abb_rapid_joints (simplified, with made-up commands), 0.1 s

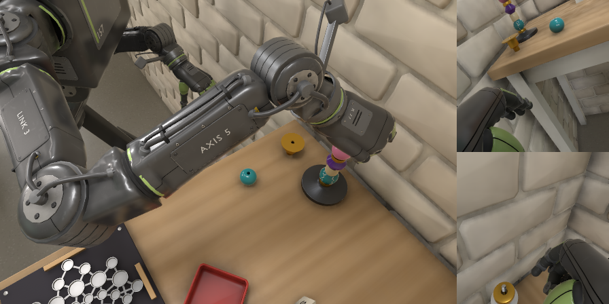R joints 84 55 -63 92 69 -70 67, 607 -272 1147, 18 46 -87, 93 -38 0, 37, tips 15 11 124, 15 83 125, 6 43 74, -10 40 66, -21 39 60. L joints -25 3 -31 136 -1 -60 1, 289 -7 862, 16 -28 -95, -87 41 -27, 96, tips 15 12 123, 21 -106 124, 4 -106 125, -13 -107 122, -28 -104 102. Torso joints 456. Base. Camera 434 -613 1553, -6 56 -83, 99 11 1
T_ROB_R: MoveAbsJ [83.9,55.5,-63.1,91.7,69.0,-69.7,66.6], v10, fine, tool0;
T_ROB_R: g_MoveTo 36.7;
T_ROB_R: Set_thumb [15.0,11.3,123.9];
T_ROB_R: Set_index [15.0,82.6,125.2];
T_ROB_R: Set_middle [5.9,43.4,73.9];
T_ROB_R: Set_ring [-9.6,40.4,66.4];
T_ROB_R: Set_little [-21.4,39.2,60.2];
T_ROB_L: MoveAbsJ [-24.8,2.7,-30.5,136.4,-0.7,-60.4,1.1], v10, fine, tool0;
T_ROB_L: g_MoveTo 96.0;
T_ROB_L: Set_thumb [15.1,12.0,123.1];
T_ROB_L: Set_index [21.1,-105.7,124.2];
T_ROB_L: Set_middle [4.0,-106.2,125.3];
T_ROB_L: Set_ring [-12.5,-106.9,121.5];
T_ROB_L: Set_little [-28.1,-104.4,102.2];
Set_torso [456.3];
Set_base [0.0,0.0,0.0];

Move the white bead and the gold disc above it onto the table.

T_ROB_R: MoveAbsJ [83.5,55.0,-63.3,91.8,68.3,-69.3,67.2], v20, fine, tool0;
T_ROB_R: g_MoveTo 36.9;
T_ROB_R: Set_thumb [15.2,11.1,123.6];
T_ROB_R: Set_index [15.0,82.9,125.2];
T_ROB_R: Set_middle [5.9,43.4,74.7];
T_ROB_R: Set_ring [-9.7,40.3,65.9];
T_ROB_R: Set_little [-21.1,38.9,60.5];
Set_base [0.0,0.1,0.0];
